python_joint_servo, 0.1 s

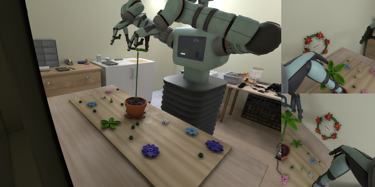R joints 111 71 -79 118 -128 93 -133, 484 -152 1151, 0 0 -100, 100 0 0, 61, tips 13 -11 103, 13 89 104, 5 37 63. L joints 84 56 -52 110 95 -78 99, 509 33 1144, -7 -50 -87, -99 14 0, 51, tips 12 6 105, 13 -78 106, 5 -37 53. Torso joints 260. Camera 901 557 1207, -58 -72 -37, -79 61 5
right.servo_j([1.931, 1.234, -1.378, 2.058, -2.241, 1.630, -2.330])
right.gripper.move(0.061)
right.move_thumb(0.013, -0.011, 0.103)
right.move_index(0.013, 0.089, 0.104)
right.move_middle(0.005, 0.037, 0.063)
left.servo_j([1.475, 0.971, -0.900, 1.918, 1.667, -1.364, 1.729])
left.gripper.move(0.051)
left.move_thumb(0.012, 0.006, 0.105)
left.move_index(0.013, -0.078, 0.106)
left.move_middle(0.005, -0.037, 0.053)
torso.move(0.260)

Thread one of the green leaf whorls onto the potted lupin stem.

right.move_thumb(0.013, -0.010, 0.103)
left.servo_j([1.461, 0.970, -0.902, 1.923, 1.652, -1.355, 1.727])
left.gripper.move(0.036)
left.move_thumb(0.012, -0.003, 0.107)
left.move_index(0.014, -0.068, 0.107)
